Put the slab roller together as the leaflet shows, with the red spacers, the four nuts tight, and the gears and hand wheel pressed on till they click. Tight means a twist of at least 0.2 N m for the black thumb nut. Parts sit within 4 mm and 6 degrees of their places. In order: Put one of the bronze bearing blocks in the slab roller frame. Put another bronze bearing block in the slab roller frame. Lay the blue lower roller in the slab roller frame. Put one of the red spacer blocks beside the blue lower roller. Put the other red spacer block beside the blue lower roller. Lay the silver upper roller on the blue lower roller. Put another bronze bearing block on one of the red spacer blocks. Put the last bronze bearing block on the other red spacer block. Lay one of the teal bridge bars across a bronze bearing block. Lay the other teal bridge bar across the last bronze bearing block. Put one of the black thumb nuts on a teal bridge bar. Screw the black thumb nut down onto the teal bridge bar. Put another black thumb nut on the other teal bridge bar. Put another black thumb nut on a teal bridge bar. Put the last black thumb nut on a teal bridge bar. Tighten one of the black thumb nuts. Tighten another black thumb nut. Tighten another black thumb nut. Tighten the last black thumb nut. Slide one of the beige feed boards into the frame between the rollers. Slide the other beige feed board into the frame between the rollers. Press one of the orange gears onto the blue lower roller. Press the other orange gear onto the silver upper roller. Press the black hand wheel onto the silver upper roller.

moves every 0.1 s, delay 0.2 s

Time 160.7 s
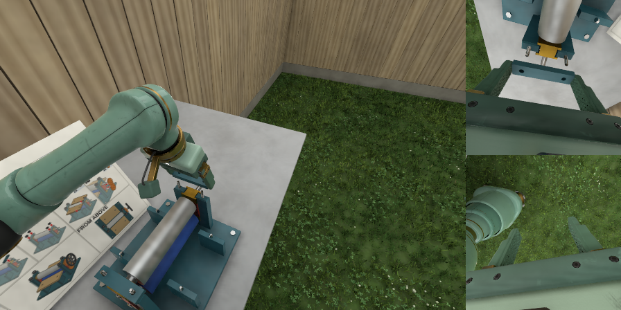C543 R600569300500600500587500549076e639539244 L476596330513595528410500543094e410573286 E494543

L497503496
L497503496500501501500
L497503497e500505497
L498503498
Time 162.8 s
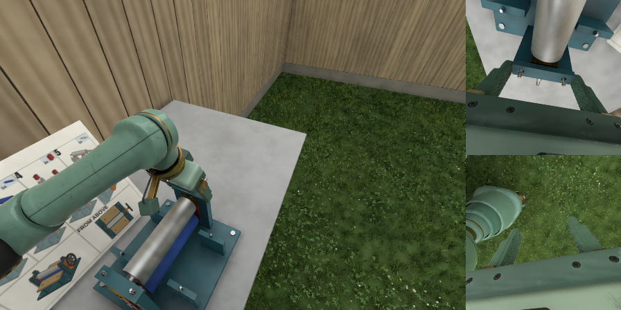C543 R600569300500600500587500549076e639539244 L475605327512595528410499544094e409580281 E494543

hold
L500496500
L499483499
L494471497500498500500
L473469490499492498500e475475499
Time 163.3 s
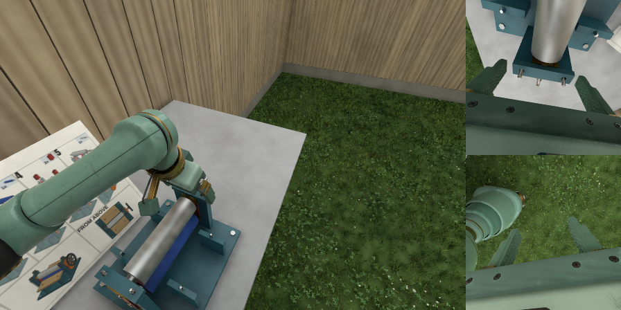C543 R600569300500600500587500549076e639539244 L475604327512595528410499544110e409578282 E494543

L452474483497485496500e456477484
L440477478495478494500e447476472
L438478475494474493500e446474464
L439479473493470492500e448472458
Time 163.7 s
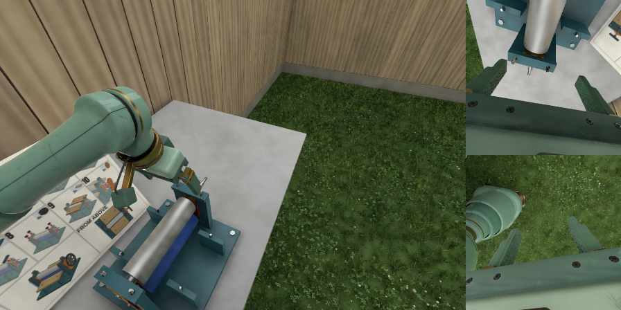C543 R600569300500600500587500549076e639539244 L462592323512595528405503531110e393568277 E494543

L439480472492467491500e452471452
L439479472492465491500e458470447
L439479471491463491500e464469443
L439480470491461491500
